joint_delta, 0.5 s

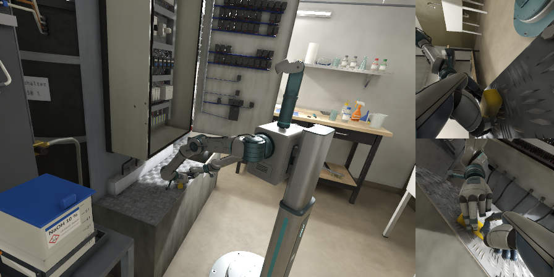R joints 49 22 92 65 -52 3 -70, 599 61 544, 31 33 -89, 60 66 45, 0, tips 33 78 94, 29 110 115, 5 29 74, -8 26 69, -19 28 64. L joints 82 9 3 47 -135 73 -38, 601 123 541, 56 -40 -72, 58 81 -1, 28, tips 14 -19 122, 22 -61 123, 6 -62 122, -8 -28 64, -17 -31 56. Torso joints 666. Camera -351 972 1352, 63 -70 -34, -71 -69 12

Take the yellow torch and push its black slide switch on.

R403451661421447411448500t500500500i500501500m500500500r500500499l500500500 L499500500498500501500485t503466487i499519494m500511496r499499499l500500500
